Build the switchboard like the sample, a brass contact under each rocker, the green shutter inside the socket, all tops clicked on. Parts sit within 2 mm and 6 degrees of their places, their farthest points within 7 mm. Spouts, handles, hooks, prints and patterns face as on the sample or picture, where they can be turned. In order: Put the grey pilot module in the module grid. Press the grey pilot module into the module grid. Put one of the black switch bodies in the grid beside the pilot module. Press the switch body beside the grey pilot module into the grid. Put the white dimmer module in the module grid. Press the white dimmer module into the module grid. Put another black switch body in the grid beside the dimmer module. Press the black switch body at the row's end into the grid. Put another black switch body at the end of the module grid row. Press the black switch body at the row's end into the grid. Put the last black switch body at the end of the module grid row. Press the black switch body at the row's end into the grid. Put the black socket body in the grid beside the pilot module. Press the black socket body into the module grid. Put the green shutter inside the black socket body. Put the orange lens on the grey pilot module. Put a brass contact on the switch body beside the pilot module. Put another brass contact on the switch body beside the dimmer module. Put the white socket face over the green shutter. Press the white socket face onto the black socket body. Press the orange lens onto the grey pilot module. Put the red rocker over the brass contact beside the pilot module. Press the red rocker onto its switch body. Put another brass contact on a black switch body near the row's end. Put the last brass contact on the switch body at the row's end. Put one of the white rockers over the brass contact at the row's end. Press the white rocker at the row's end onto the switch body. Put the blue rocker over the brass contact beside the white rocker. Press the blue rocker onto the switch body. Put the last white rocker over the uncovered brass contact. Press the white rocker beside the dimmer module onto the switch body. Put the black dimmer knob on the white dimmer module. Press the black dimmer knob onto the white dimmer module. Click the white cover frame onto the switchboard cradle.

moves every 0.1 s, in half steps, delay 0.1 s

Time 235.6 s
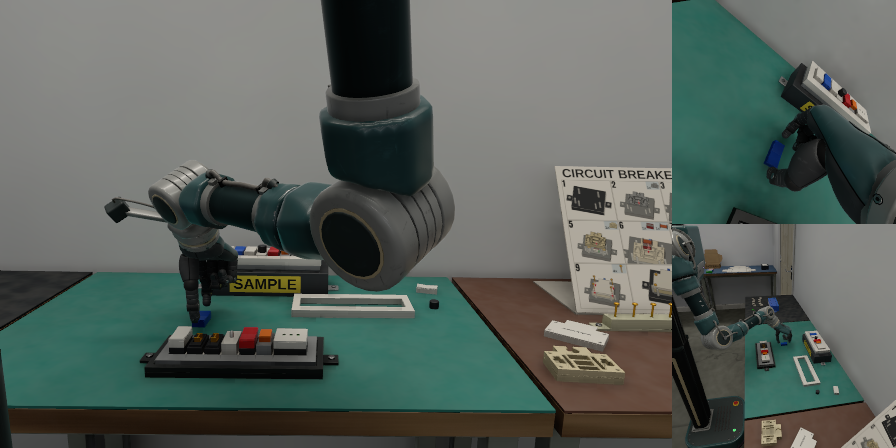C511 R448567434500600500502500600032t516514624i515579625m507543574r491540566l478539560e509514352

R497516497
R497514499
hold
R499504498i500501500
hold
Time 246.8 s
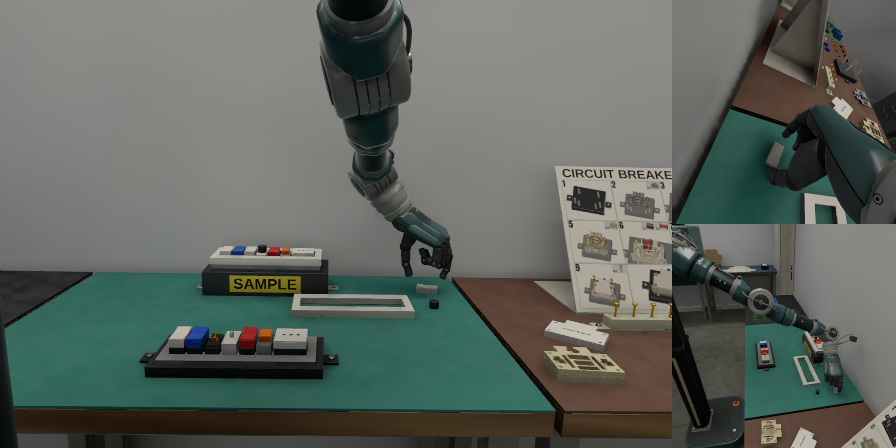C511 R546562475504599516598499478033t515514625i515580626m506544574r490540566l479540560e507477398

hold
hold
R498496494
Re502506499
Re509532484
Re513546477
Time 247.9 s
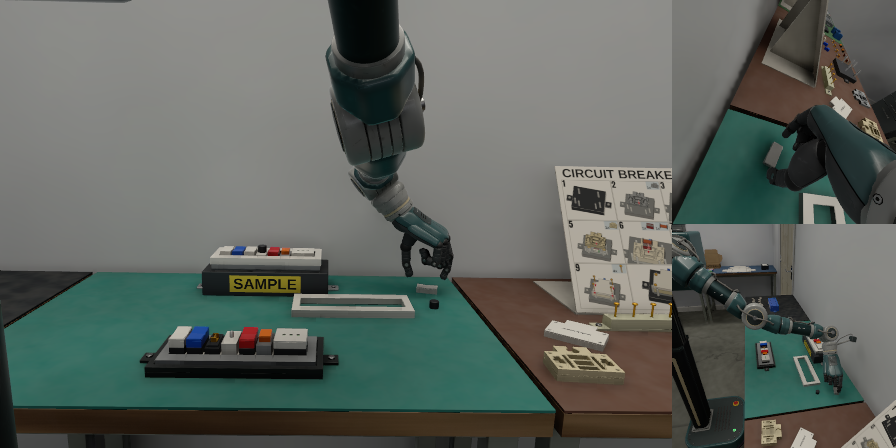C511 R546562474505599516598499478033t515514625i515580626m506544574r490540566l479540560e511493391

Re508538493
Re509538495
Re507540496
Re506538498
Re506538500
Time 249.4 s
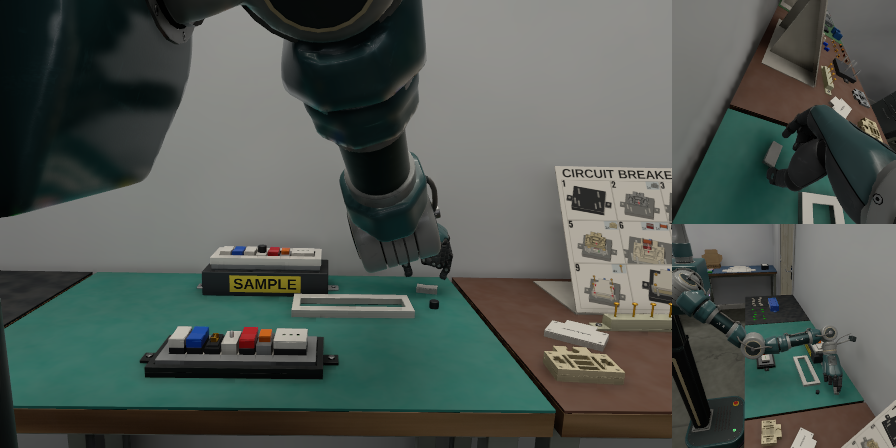C511 R546562474505599516598499478033t515514625i515580626m506544574r490540566l479540560e516523388

hold
Re501508504
hold
hold
hold
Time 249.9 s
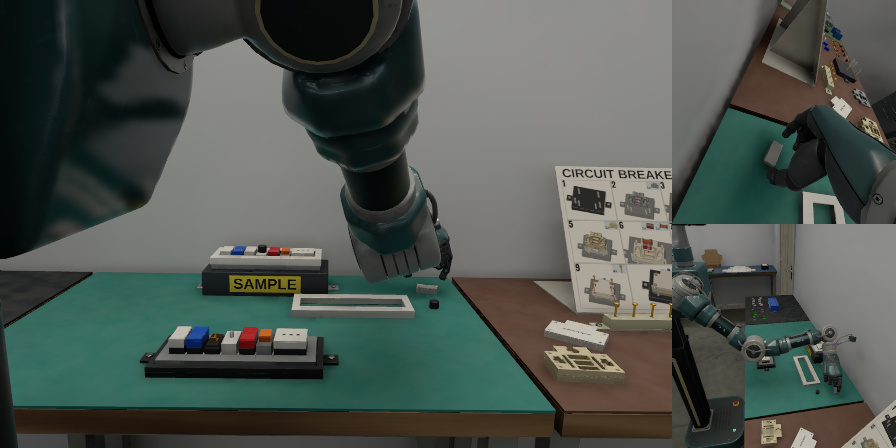C511 R546562474505599516598499478033t515514625i515580626m506544574r490540566l479540560e516525388

hold
R504504501500506500500
R508510504503512501500
R505506503503510501500
R499502498
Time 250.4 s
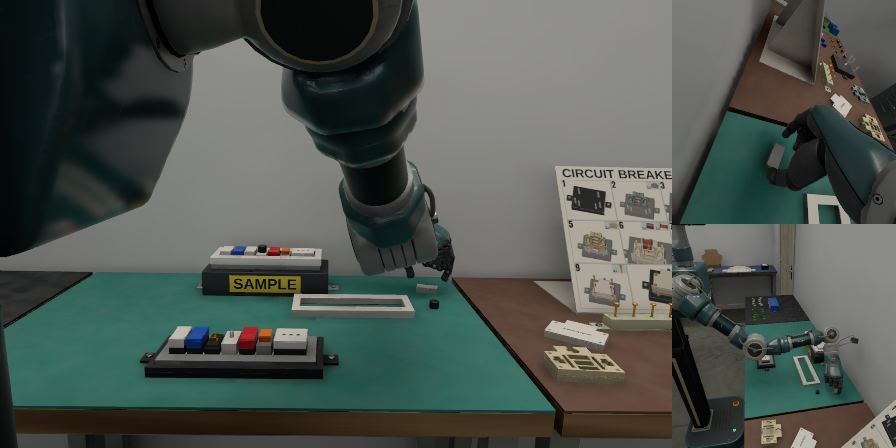C511 R547564475505599517596500472033t515514625i515580626m506544574r490540566l479540560e515523390

hold
hold
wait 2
R496506495
R496514493500498500500
R496518495
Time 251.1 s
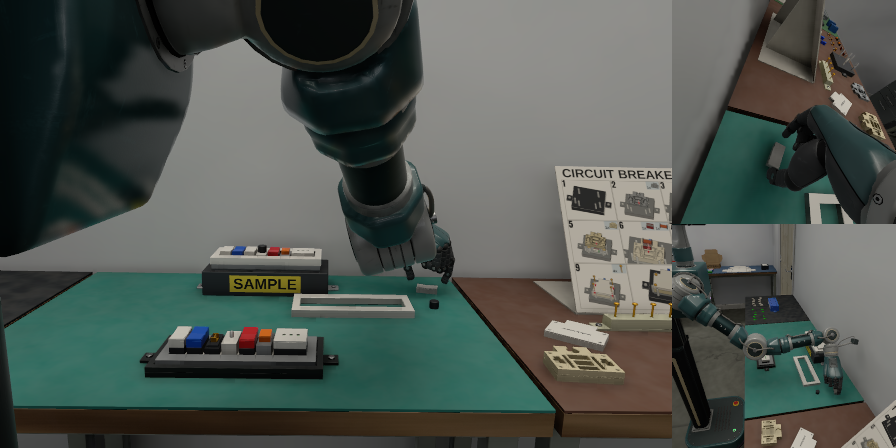C511 R547565475505599517596500473033t515514625i515580626m506544574r490540566l479540560e515524390

R497516497
R497516499
R499512498
R499506498
hold
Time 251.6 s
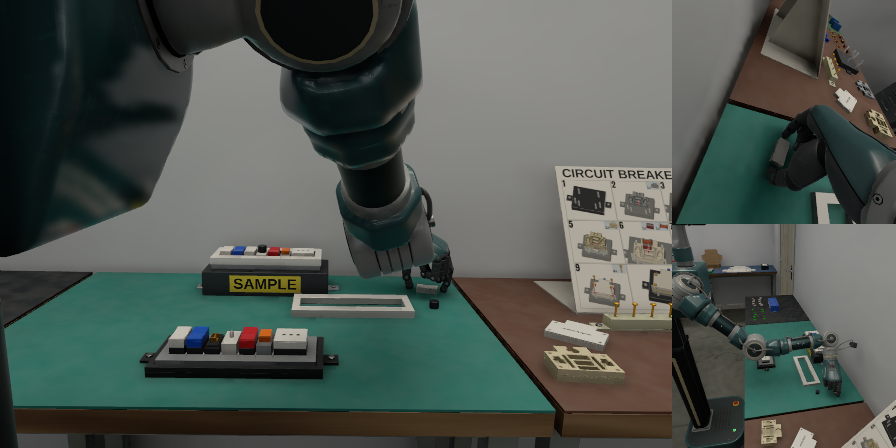C511 R547569475505598517596500473033t515514625i515580626m506544574r490540566l479540560e515524389

hold
R499498496
R499496496t499503500i500497500
R499496496t499505500i500495500
Rt500505500i500495500
Rt500505500i500494500
Rt500504500i500494500
Rt500504500i500494500
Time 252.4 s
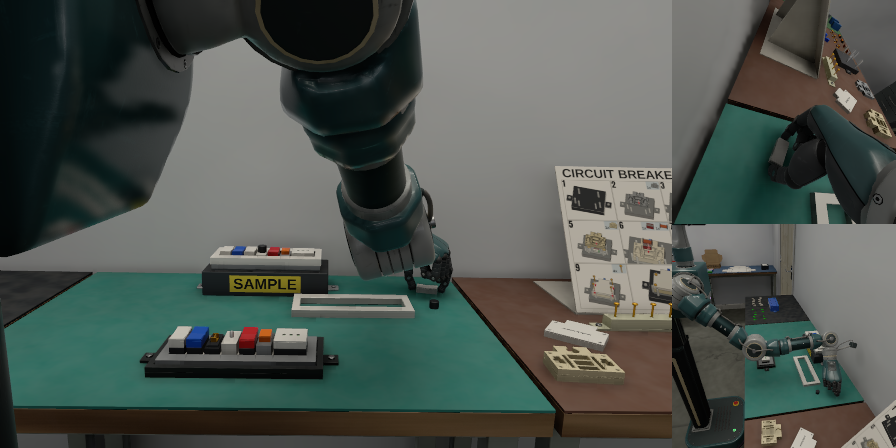C511 R547569475505599516596500473023t515520625i515573626m506543574r490540566l479540560e515524389

Rt500502499i500497499
Rt501506499i501494499m500500499r500500499l500500499
Rt501511498i501490498m500500497r500500497l500500497
Rt501512498i501488498
Rt501513498m500500497r500500497l501500497
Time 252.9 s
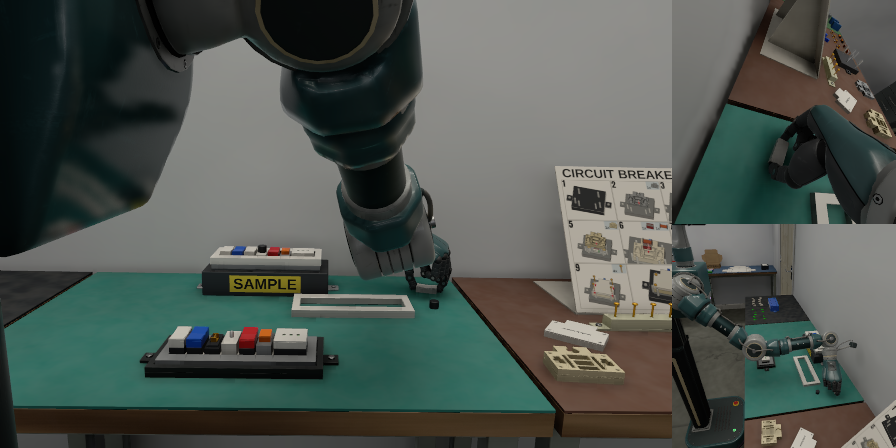C511 R547569475505599517596500473021t515521624i515571626m506543571r490540564l479540557e515524389

Rm500500497r500500497
Ri502488497m500500497r500500497l501501498
Rm500500497r500500497l500500498
hold
Ri501488497m500500497r500501497l500500498
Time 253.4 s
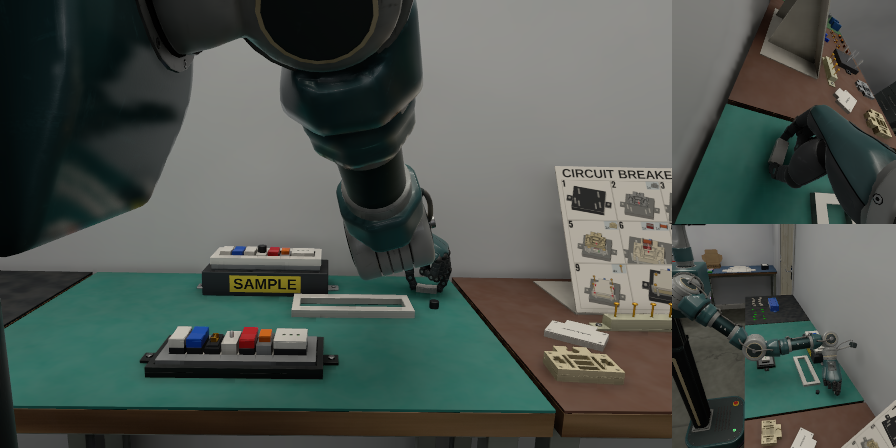C511 R547569475505599517596500473021t515521625i516571625m506544567r491540560l479540554e515524389

hold
Rt501512498m500500497l500501498
R497496497m500501498r499501499
hold
R499498496
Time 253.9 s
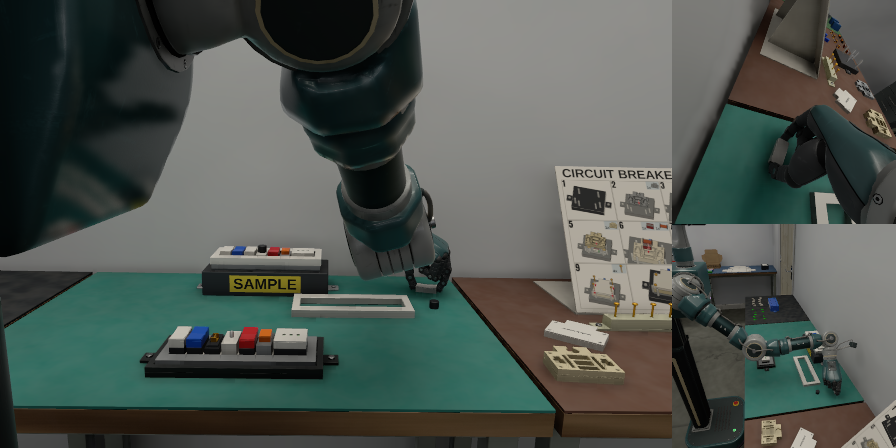C511 R547569474505599517596500473021t515521625i515571625m506545563r490541557l478541551e515525389

Rr500501499l500501499
hold
R497492497500498500500
R492484494500496500500
R485478486500488500500
R473476475500478500500
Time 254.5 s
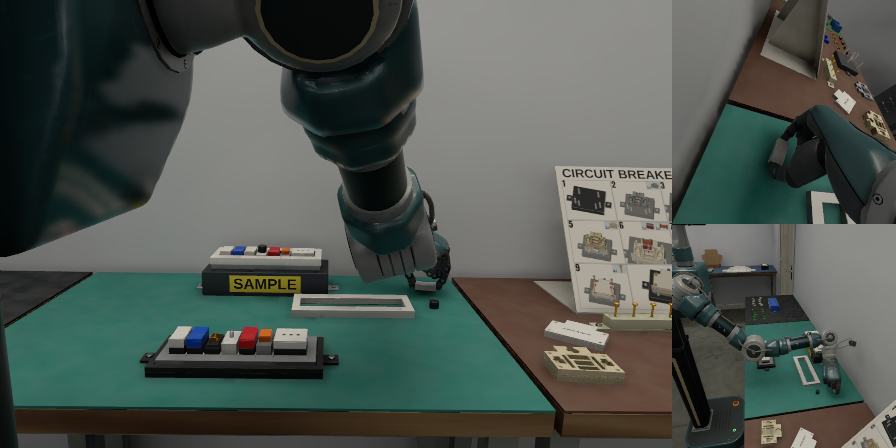C511 R545566473504599517597500477021t515521625i515571625m506545563r490542556l478542551e515527387

R458476463499470498500
R446478453499466498500
R438482447498464501500
R435486444499464503500
R433490444500464500500
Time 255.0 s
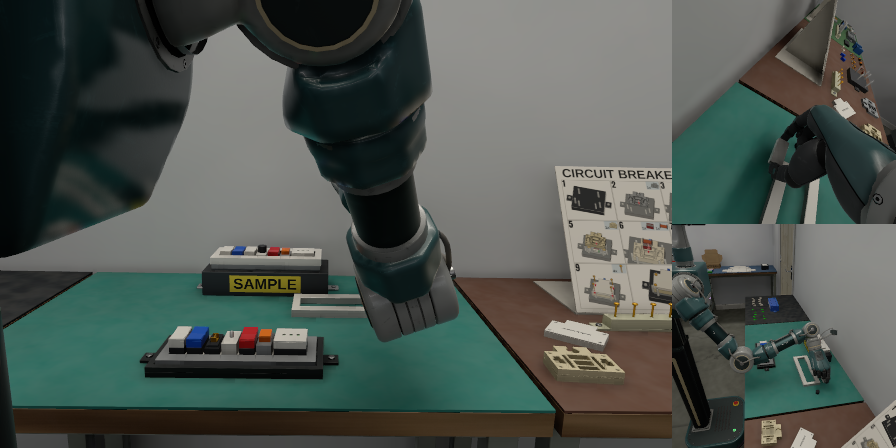C511 R531561461499599517600500508021t515521625i515571625m506545563r490542556l478542551e518539372

R435492444500464500500
R435492444498464501500e519524449
R435492444498462501500
R435492446501462502500
R435492446501464502500
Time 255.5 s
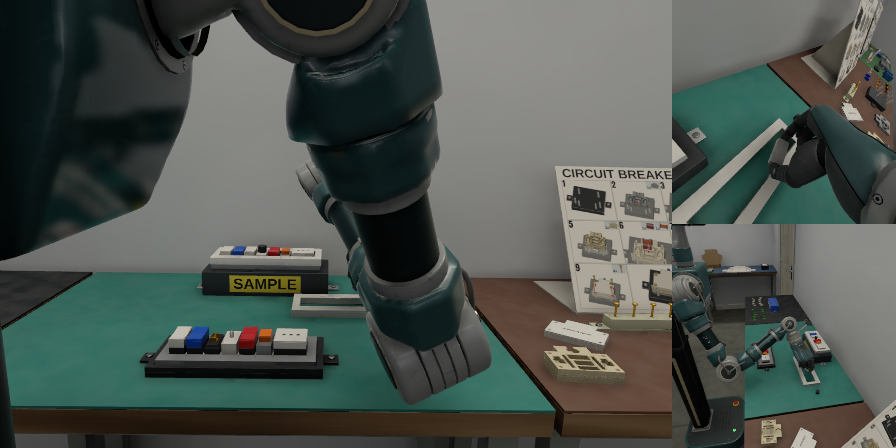C511 R514559447493599515591500542021t515521625i515571625m506545563r490542556l478542551e522546358

R433492444500464500500
R433492444498464501500
R435492446498464501500
R435492446500464500500e516504467
R435492444501464502500
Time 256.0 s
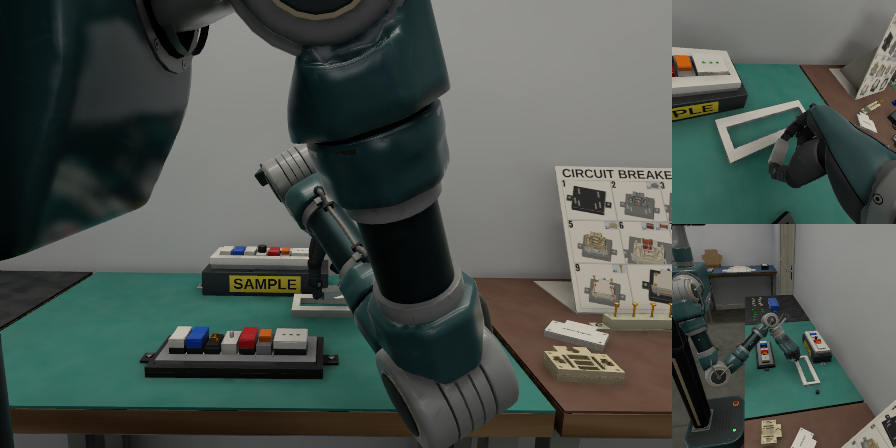C511 R496557432489599512572500569021t515521625i515571625m506545563r490542556l478542551e524548347

R435492444499464503500
R435492446498462501500
R434492446500462500500
R433492444500464500500
R435494444500464500500
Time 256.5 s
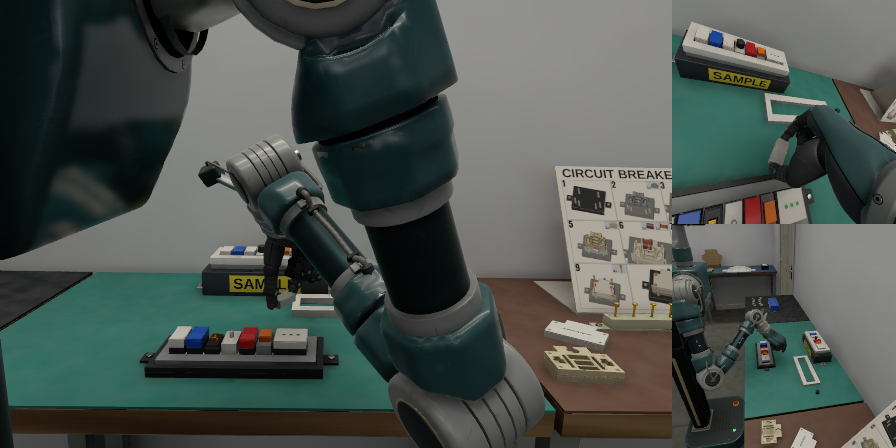C511 R478555418485599507544500590021t515521625i515571625m506545563r490542556l478542551e526549341

R435498446501464502500e510498486
R439502449499464503500
R447506455498464501500
R456512464500462500500
R468514473500468500500
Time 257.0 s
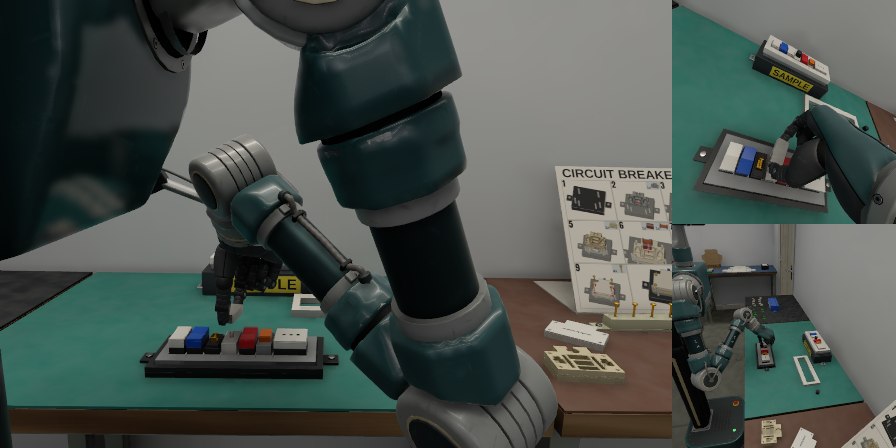C511 R463556405484599502511500599021t515521625i515571625m506545563r490542556l478542551e528549338

R479512482501478502500
R488508489501486502500
hold
hold
hold
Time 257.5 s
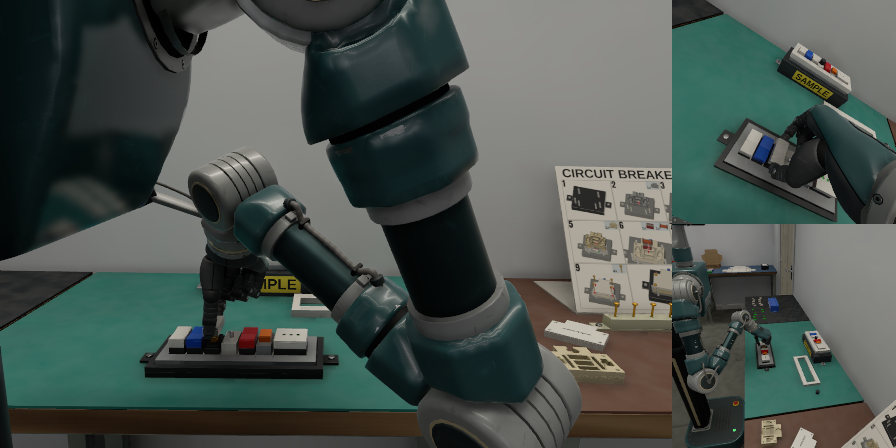C511 R461558403483598500499500600021t515521625i515571625m506545563r490542556l478542551e531548336

hold
hold
R498500501
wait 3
R499502498
hold
Re506486494
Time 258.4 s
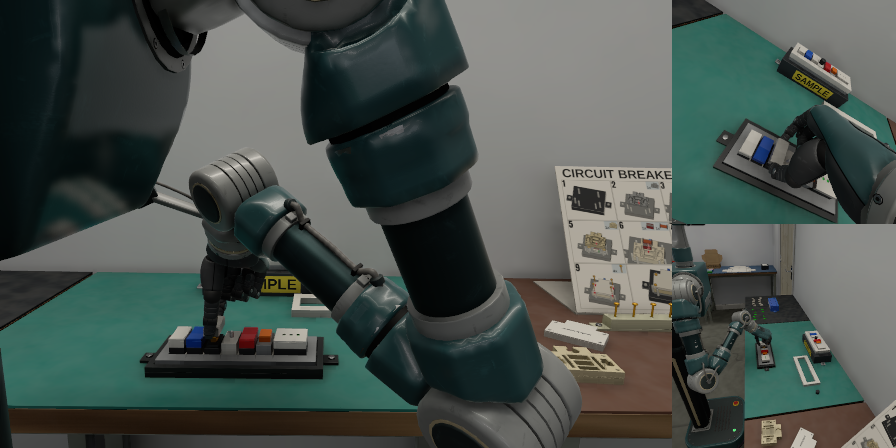C511 R461558403483598500500500600021t515521625i515571625m506545563r490542556l478542551e531548336

Re508476491
Re508472487
Re508470485
Re507464483
R497502497e506460481
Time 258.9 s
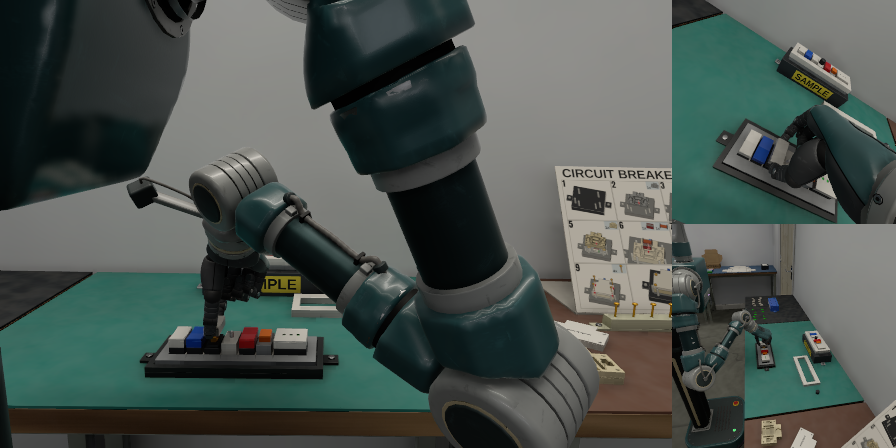C511 R461558403483599500500500600021t515521625i515571625m506545563r490542556l478542551e533541333

Re506458481
Re506458481
Re505458484
R499500498500500500500e503458484
Re504458486
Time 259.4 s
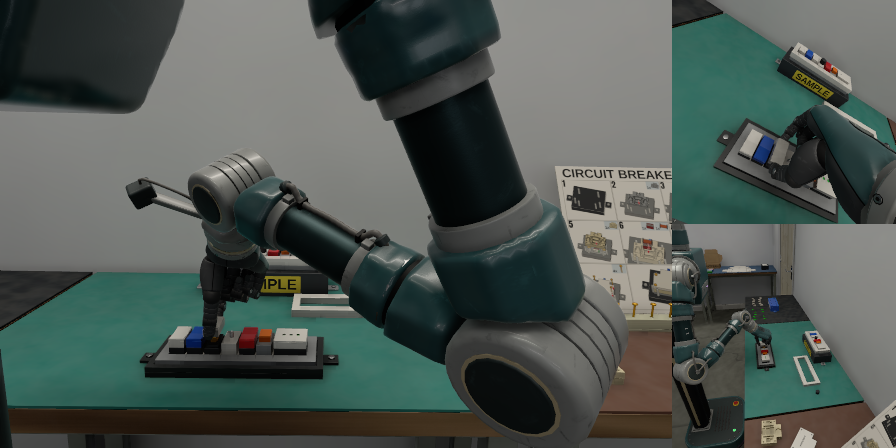C511 R461558403483599499499500600021t515521625i515571625m506545563r490542556l478542551e534530328

R497498499e502458487
Re500458487
Re501458489
Re501460491
Re499466492
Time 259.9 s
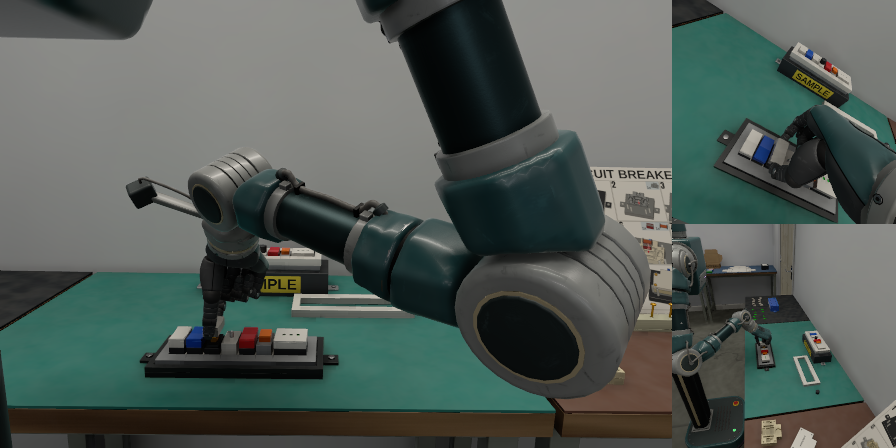C511 R461558403483599499499500600021t515521625i515571625m506545563r490542556l478542551e534519326

Re500474494
R497498499e501482496
Re499486496
hold
hold
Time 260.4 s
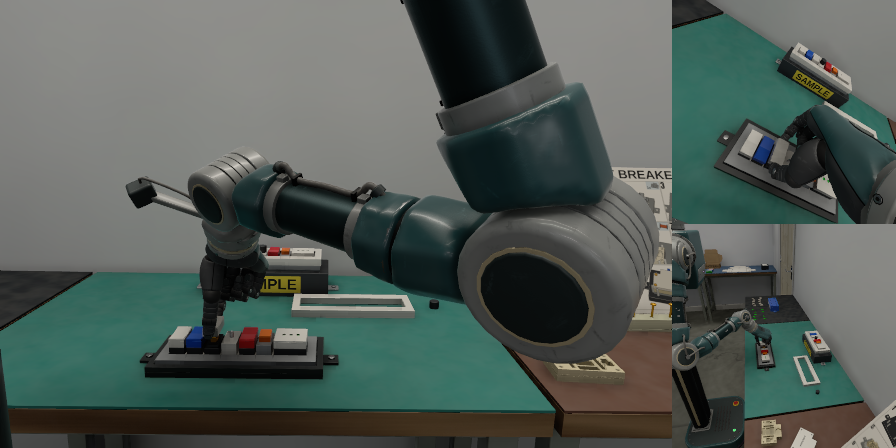C511 R461558403483599500499500600021t515521625i515571625m506545563r490542556l478542551e533514324

hold
hold
R501504497
R501510497
R501512497500502500500
R497510499
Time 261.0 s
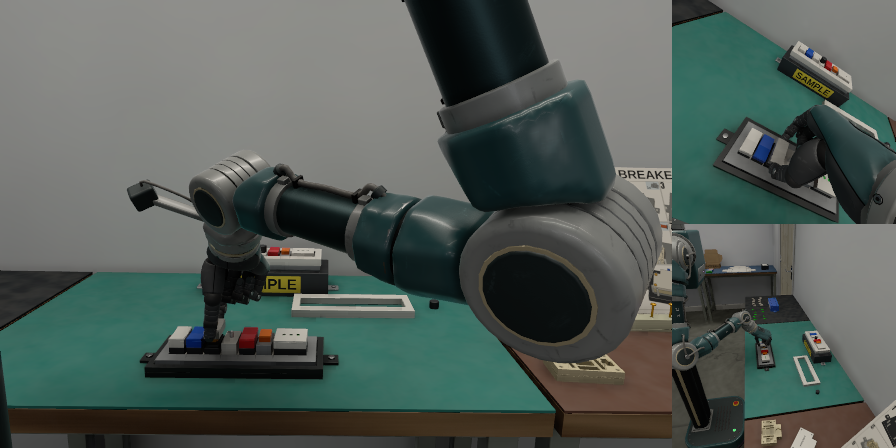C511 R461560403483599499499500600021t515521625i515571625m506545563r490542556l478542551e533514324

R497508499
R497508499
R499506498
R499504498
hold
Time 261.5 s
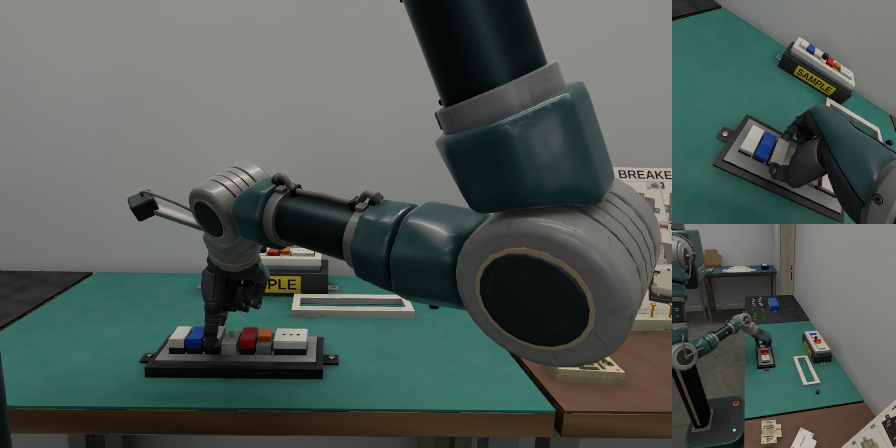C511 R461562403483598500500500600021t515521625i515571625m506545563r490542556l478542551e533514323

hold
R499500498t500510498i501492499r500501500
R499498498t500503500i500497500
R497496499t500499500i500501500r500499500
R497496499t500498500r500499500
R497490499t500498500i500501500
R499484498t500498500i500502500
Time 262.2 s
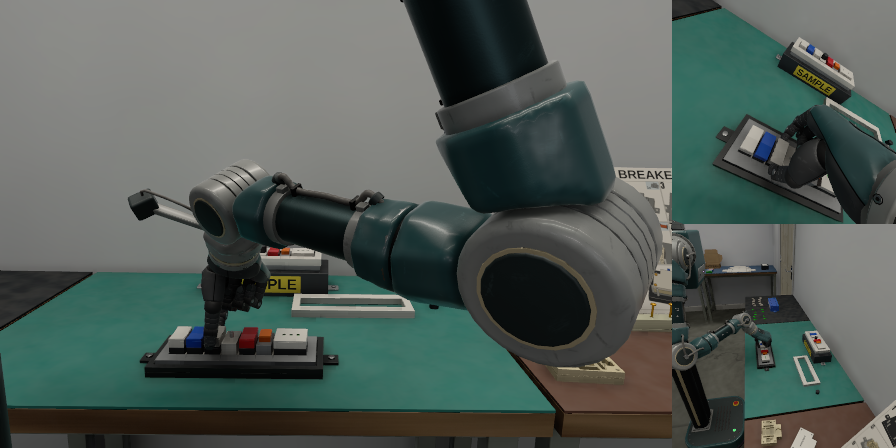C511 R461561403483598500500500600024t515519625i515572625m506545563r490542556l478542551e533514323

R499478498t500495500i500506500m500500502r500500501l500499501
R497478503499500498500i500506500m500499506r500498503l501497503
R494484519500500487500m500498507r500499506l500499504
R493494536501498478500i500502500m500499507l500499503
R492502539501498477500m500500505r500500503l500500505
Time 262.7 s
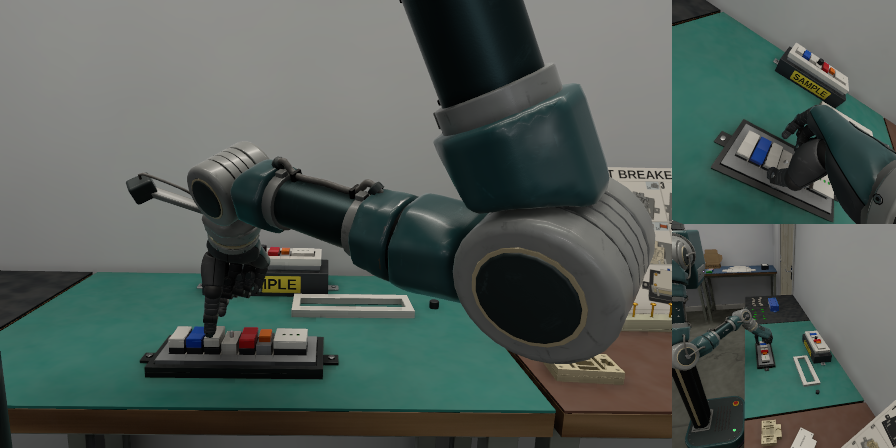C511 R461557405488599500500500600032t515514625i515579626m506543570r490540561l478540554e529516329

R494506532500500481500r500500502l501499504
R495510516501500489500m500501502r500500502l501500504
R499516504501500496500r500500502
R499520498r500500502l500500501
R499522496r500500502e504498501
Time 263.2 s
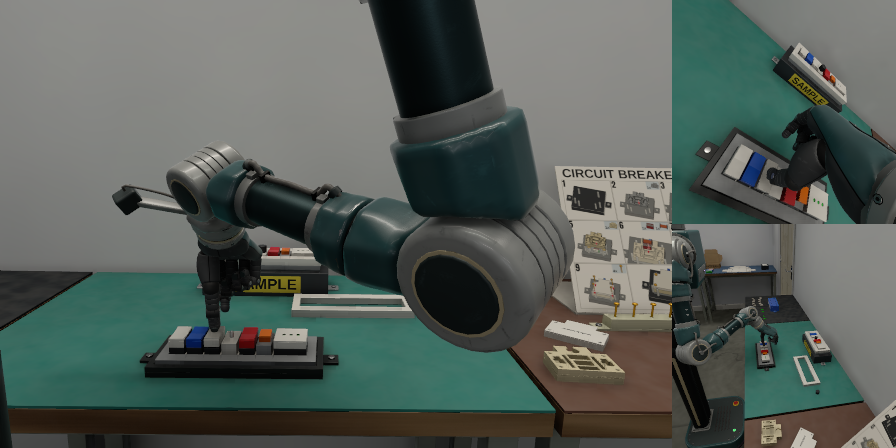C511 R461559412500600500500500600033t515513625i515579625m506544574r490540565l479539559e525517333

R499528496
R501532497
R501532496t501502500
hold
hold
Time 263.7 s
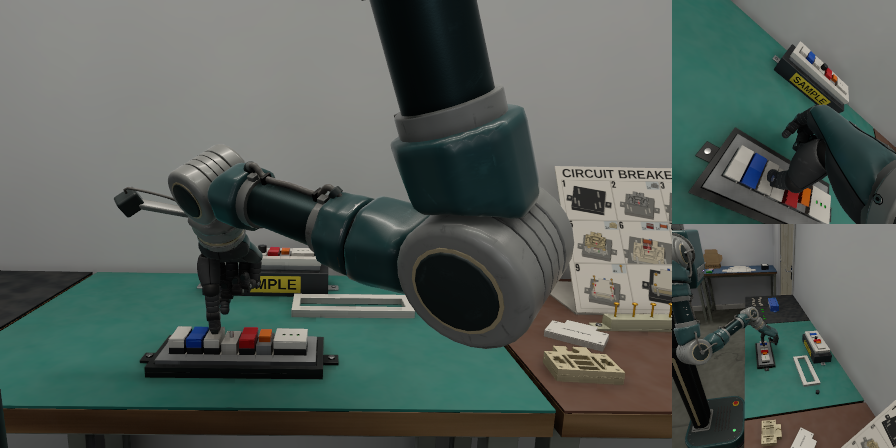C511 R460560412499600498499502600034t514512624i515579625m506544574r490540566l479539560e525517335

Rt502503501
R503528495
R503516495t503504501
R503502495
R501490496
R501478497t501504501i500497500
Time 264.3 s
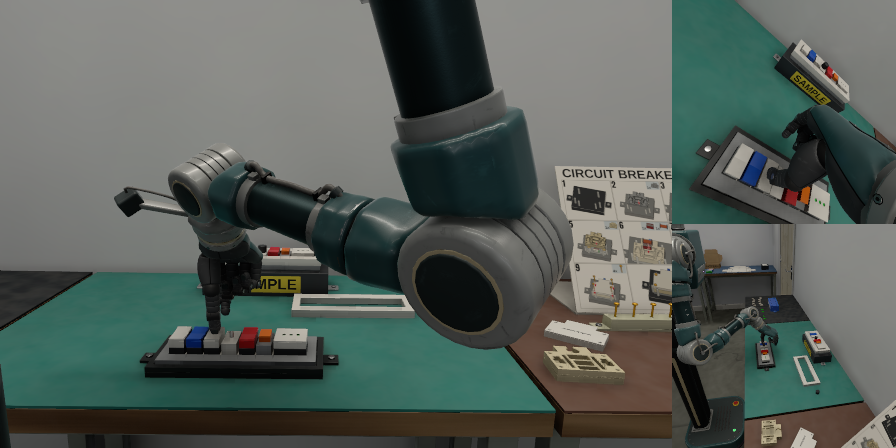C511 R461559411500600498500502600031t516515624i515579625m506544574r490540566l479539560e525517334

R512474504t499507500i500492500
R527480512t499502500i500495500
R545488521t499506499i500495499m500500499r500500499l500500499
R560494528t500502500i500498500m500499500r499500500l501500500
R575500536t500504500i500496500
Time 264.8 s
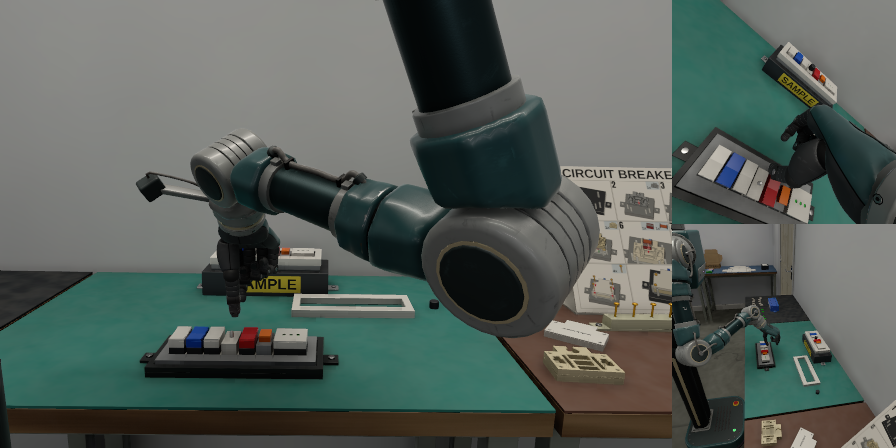C511 R470555416500600500500500600020t515522624i515572625m506544574r490540566l479539559e532514335

R585504541t500503500m500500501r500500501e560464509
R588506542t500504499i500497499m500501500r501500500e561462511
R589508544t500502500i500499500
R588508542t500502500i500498500
R590506542t500506499i500494499m500500498r500500498l500500498
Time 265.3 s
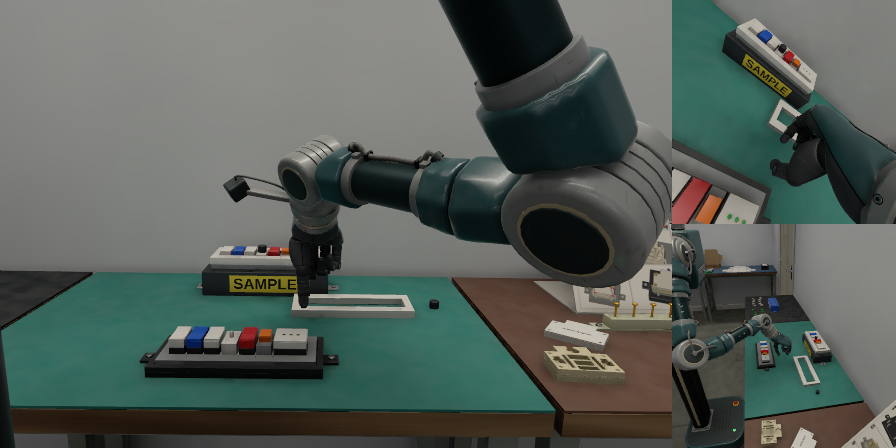C511 R495557428500600499500501600015t516526624i516569625m506544574r491540566l479539560e547505338

R590508542t499499500i499499500m500500501r499500500l499500500
R590508542m500500501l500500501
R588506542l500500501
R588506542
R588508542
